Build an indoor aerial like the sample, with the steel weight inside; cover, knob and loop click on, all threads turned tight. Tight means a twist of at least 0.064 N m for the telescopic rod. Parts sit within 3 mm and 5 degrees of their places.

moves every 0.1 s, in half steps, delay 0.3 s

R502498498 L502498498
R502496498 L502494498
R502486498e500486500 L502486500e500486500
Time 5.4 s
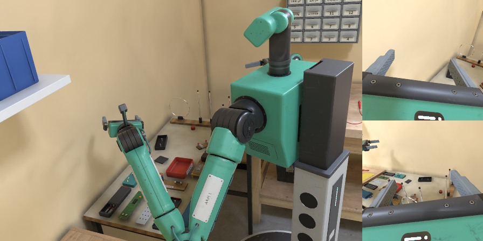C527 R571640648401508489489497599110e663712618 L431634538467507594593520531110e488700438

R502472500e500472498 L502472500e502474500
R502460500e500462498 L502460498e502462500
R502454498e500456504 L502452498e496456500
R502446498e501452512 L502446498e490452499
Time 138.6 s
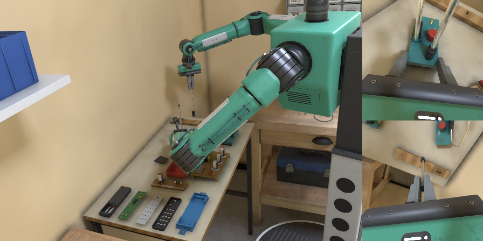C527 R498664664500600500404500472007e588592682 L478716625492557582600500509058e494653494

R462514466502410502500
R471522474500416500500
R485528485500434500500
R496526494500454502500
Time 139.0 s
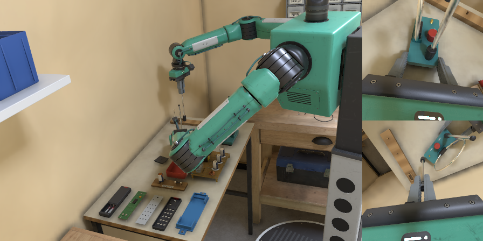C527 R486665654500600499446500416007e577594672 L478716625493557582600500509058e494653494

R502516500500474502500
hold
hold
hold
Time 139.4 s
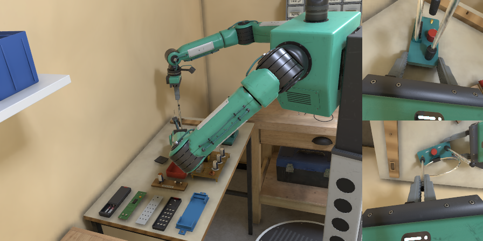C527 R482671650500600499493499400007e572598666 L478716625493557582600500509058e494653494

R506504500502500498500
R508512498
R506514498500500498500
R504510500
R504508500
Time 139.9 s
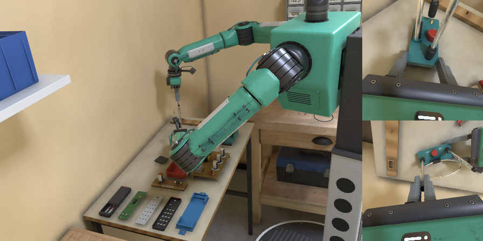C527 R482672651500600500497500400007e572599666 L478716625493557582600500509058e494653494

R504506500500508500500
R504504500500550500500
R502500500500594502500
R504500500500614502500
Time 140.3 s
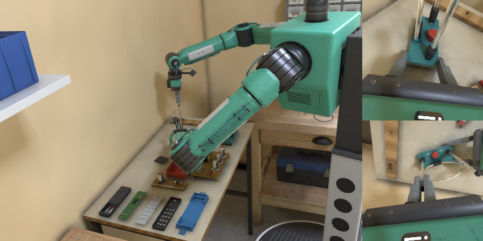C527 R482675650501600500497500400007e572600666 L478716625493557582600500509058e494653494

R502500500500616502500
R502500500500616502500
R502500500500618502500e494496496
R504500500500618502500
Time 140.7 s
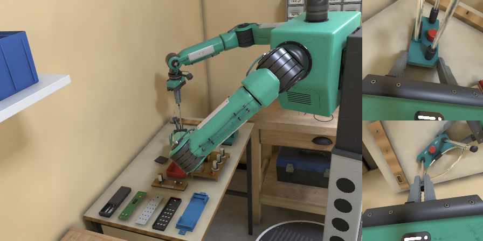C527 R482675650501600499452500413007e572600666 L478716625492558581600500509058e494653494

R504500500502618502500
R504500500500618500500
R504500500500618502500
R504500500500618502500
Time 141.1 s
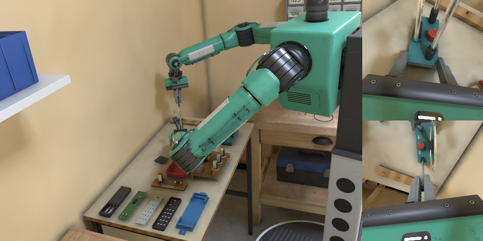C527 R482675650500600499400500493007e572599666 L478716625492558581600501509058e494653494

R504500500500618502500
R504500500500618500500
R504500498500618500500
R504500498502618500500
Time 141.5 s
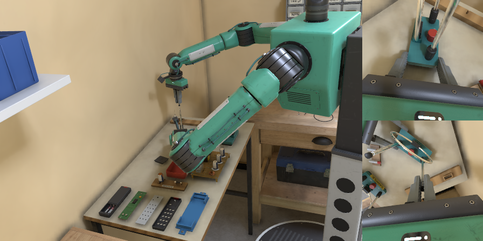C527 R482675650499600499432500573007e572599666 L478716625492558581600501508058e494653494

R504500498502618502500
R504500498502618502500
R502502498500618502500
R502502498500618502500
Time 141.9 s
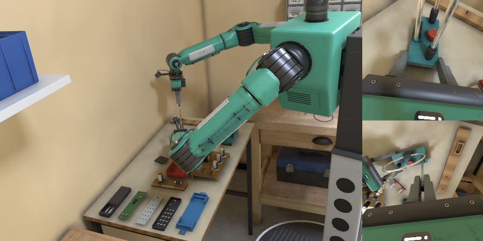C527 R482675650500600500514500599007e572599666 L478716625493557582600501508058e494653494

R502502498500616500500e493498490
R504502498502616500500
R504500498502618500500
R504502498500618502500
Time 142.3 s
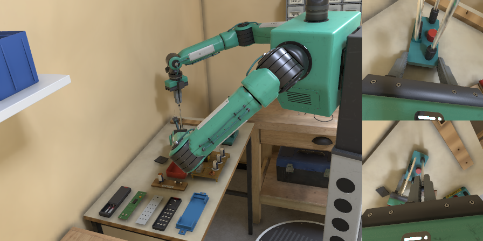C527 R482675651500600501586500551007e572599666 L478716625493557582600501509058e494653494

R502502498500618502500
R502500498500618500500
R502500498500610500500
R504498498500568500500
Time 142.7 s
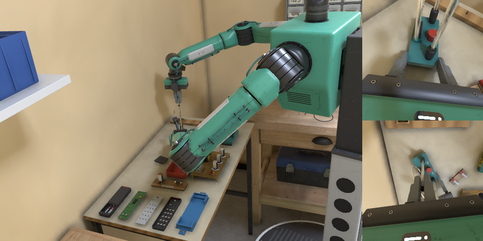C527 R482675651501600501594500466007e571598665 L478716625493557582600500509058e494653494

R504494498
R502494498500504500500
R502494500
hold
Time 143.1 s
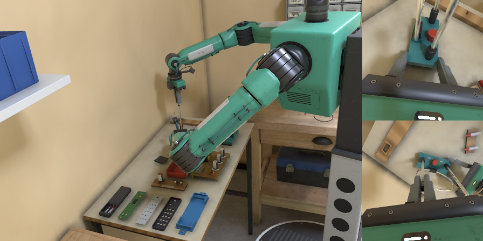C527 R482675651501600500549499413007e571598665 L478716625493557582600500509058e494653494

hold
R504496500500450500510
R504496500500400500500
R504496500500382500500
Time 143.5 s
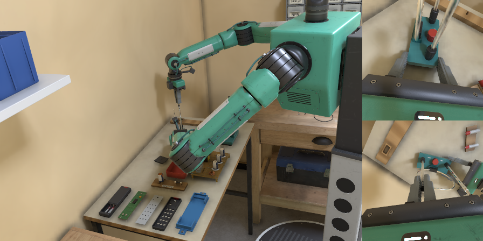C527 R482675650502600500545500411007e571598665 L478716625492557582600500509058e494653494

R504500500500382500500
R502502500500382500500
R502500500500382498500
R502498500500382498500
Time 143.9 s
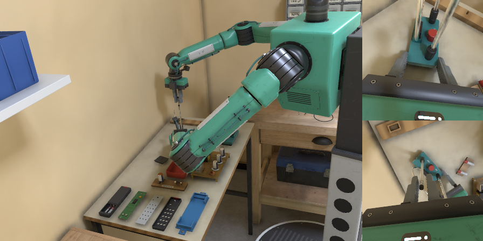C527 R482675650501600501592500461017e572598666 L478716625492557581600500509058e494653494

R502498498500382500500
R504498500500382500500
R504498500500382498500 L502500500
R502498500500382498500
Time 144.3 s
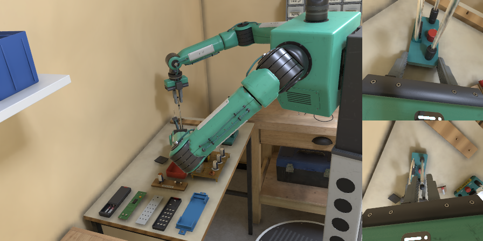C527 R482675650501600501588499547017e572599666 L478716625492557581600500509058e494653494

R502498500500382500500
R504498500500382500500
R504498500500382498500
R502498500500382498500
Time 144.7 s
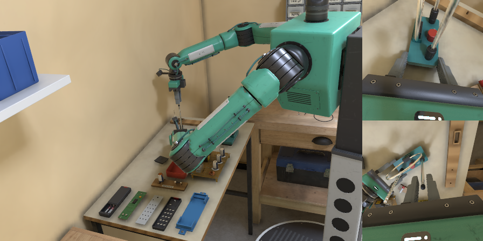C527 R482675650501600500519500598017e572599666 L478716625492557582600500509058e494653494

R502498500500382498500
R502498500500382500500
R502498500500382500500
R504500500500380498500
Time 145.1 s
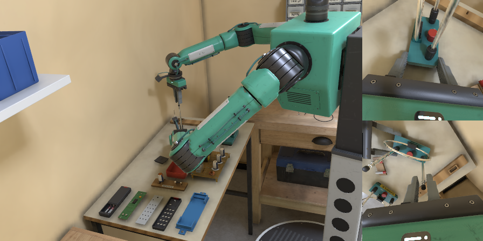C527 R482675650501600500435500576017e572600666 L478716625492557582600500509058e494653494

R504500498500382498500
R504498498500382498500
R504498500500382498500
R502498500500382500500
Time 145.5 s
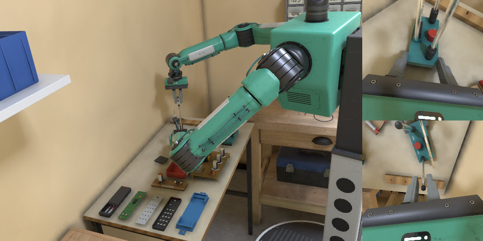C527 R482675650500600500400500508017e572600666 L478716625492557582600500509058e494653494

R502498500500382500500
R504498500500382498500
R504498500500388498500
R502498500500430500500
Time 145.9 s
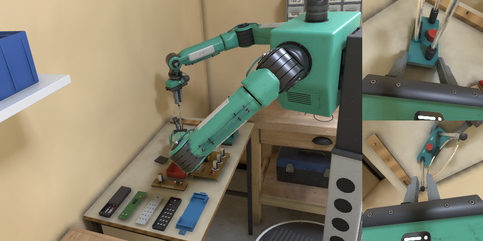C527 R482675650500600500440500420017e572600666 L478716625492557582600500509058e494653494

R502498500500476500500
hold
hold
R504500500500550500483
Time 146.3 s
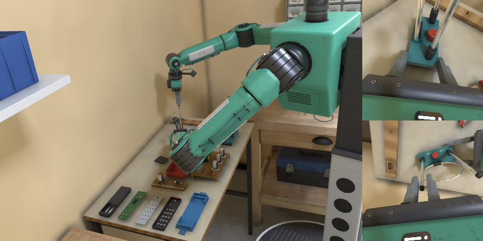C527 R482675650500600500500500400017e572601666 L478716625492557582600500509058e494653494

R504500502500600502500e494496496
R504498500500618502500
R504498500500618502500
R502498500500618502500
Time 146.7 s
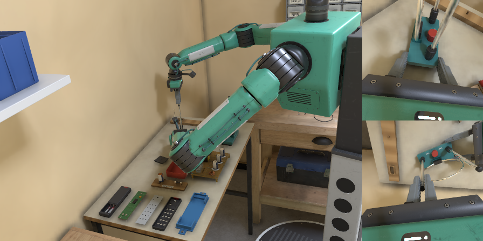C527 R482675650501600500475500403007e572601666 L478716625492557582600500509058e494653494

R502498502500620502500
R504498502502620502500
R504498502502618500500
R504498502500618500500
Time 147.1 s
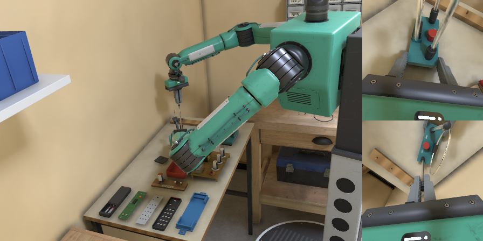C527 R482675650500600500414500448007e572600666 L478716625493558581600501509058e494653494

R504498500500618502500
R504498500502618502500
R504498500500620500500
R504498500500620500500
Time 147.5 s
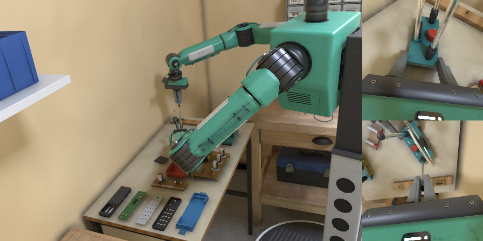C527 R482675650500600500411501545007e572600666 L478716625493558581600501508058e494653494

R504498500500618502500
R504498500502618502500
R504498500502620500500
R504498500500620500500e496492494
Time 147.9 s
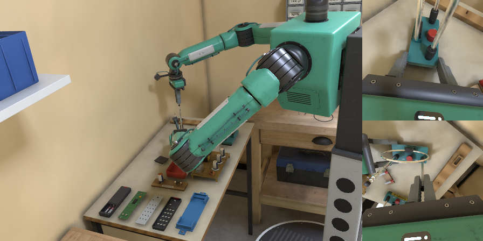C527 R482675650500600500479500598007e572600666 L478716625493557582600501508058e494653494

R504498500500618502500
R504498500502618502500
R504498500502618500500
R502500500500618500500
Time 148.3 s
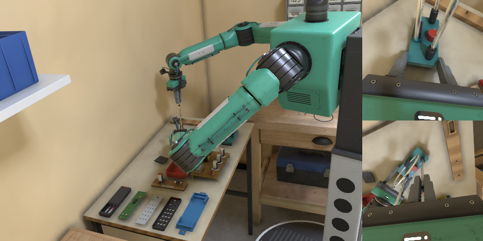C527 R482675651500600500564500577007e572599666 L478716625493557582600501508058e494653494

R504500500500620502500
R504498500502618502500
R504498500502618500500
R502498500500618500500
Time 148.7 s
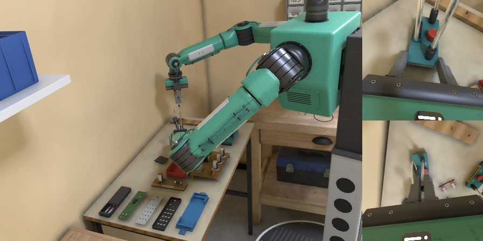C527 R482675651500600500600500499007e572598666 L478716625493557582600500509058e494653494

R504500500500610500500
R504498500500570500500
R504498500502526500500
hold
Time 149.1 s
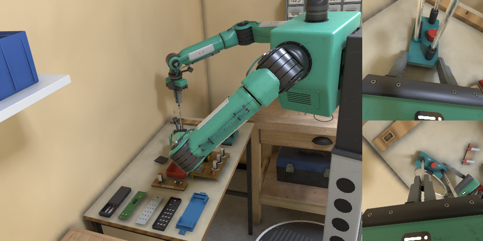C527 R482675651500600500563500422007e572598666 L478716625493557582600500509058e494653494

hold
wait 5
R504498500500450500510
R504498500500400498500
R504498500502384498500
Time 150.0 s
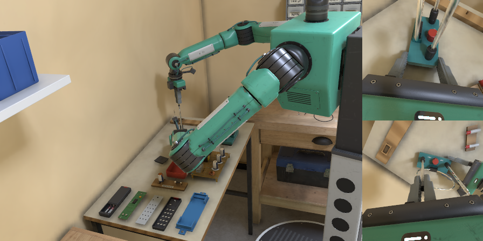C527 R483675651500600500545500411007e572598666 L478716625493557582600500509058e494653494

R504498500502382500500
R504498500500382500500
R502498500500382498500
R502498500500380498500
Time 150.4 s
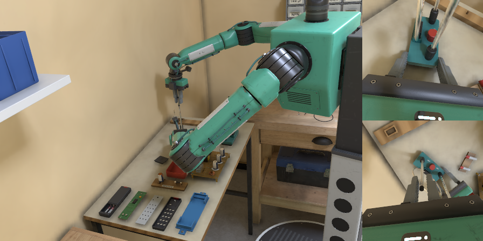C527 R483675651501600500587500451017e572598666 L478716625493557582600500509058e494653494

R502498500500382500500
R502498500500382500500
R502498500500382500500
R502498500500380500500
